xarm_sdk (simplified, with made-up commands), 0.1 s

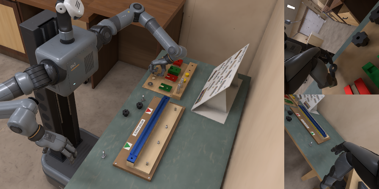R 339 -420 182, 0 0 -100, 91 42 0, 96, tips 17 -13 122, 29 106 123, 6 107 125, -18 107 121. L 348 396 10, -1 -32 -95, 99 12 -5, 13, tips 17 -25 108, 26 -65 110, 6 -44 66, -13 -41 59. Camera 907 -858 1179, -32 64 -70, 86 50 6
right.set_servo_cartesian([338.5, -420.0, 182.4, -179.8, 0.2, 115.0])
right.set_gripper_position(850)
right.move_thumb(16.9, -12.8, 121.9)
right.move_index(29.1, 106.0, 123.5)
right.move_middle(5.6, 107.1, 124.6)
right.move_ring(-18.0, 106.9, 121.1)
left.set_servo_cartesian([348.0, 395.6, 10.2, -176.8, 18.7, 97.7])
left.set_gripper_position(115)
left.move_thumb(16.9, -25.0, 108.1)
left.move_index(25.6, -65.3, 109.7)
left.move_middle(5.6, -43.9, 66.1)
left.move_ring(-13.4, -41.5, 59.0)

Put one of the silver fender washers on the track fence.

right.set_servo_cartesian([338.6, -420.1, 182.3, -179.8, 0.2, 115.1])
right.move_thumb(16.8, -12.7, 121.9)
right.move_index(29.1, 105.9, 123.5)
right.move_middle(5.6, 107.0, 124.6)
right.move_ring(-18.0, 106.8, 121.1)
left.set_servo_cartesian([349.7, 394.6, 24.0, -176.4, 18.4, 98.3])
left.set_gripper_position(0)
left.move_thumb(17.8, -28.1, 106.7)
left.move_index(25.6, -59.7, 107.4)
left.move_middle(5.6, -43.8, 65.6)
left.move_ring(-13.3, -41.7, 58.8)
